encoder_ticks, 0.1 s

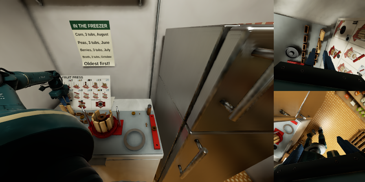R joints 150 45 -98 108 -38 108 -106, 282 -176 516, 0 1 -100, -9 -100 -1, 110. L joints 14 98 -47 51 -62 71 -103, 235 761 150, 0 -1 -100, 82 57 0, 25. Torso joints 489. Base. Head 34 34. Camera 103 50 587, 69 47 -55, 56 -83 0
3752,2560,929,3279,1616,3277,844,110,2211,3167,1512,2633,1347,2857,872,25,489,0,0,2048,2436,2430

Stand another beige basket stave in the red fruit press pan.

3752,2559,929,3279,1616,3277,845,110,2207,3162,1511,2635,1341,2847,878,25,490,0,0,2048,2435,2430
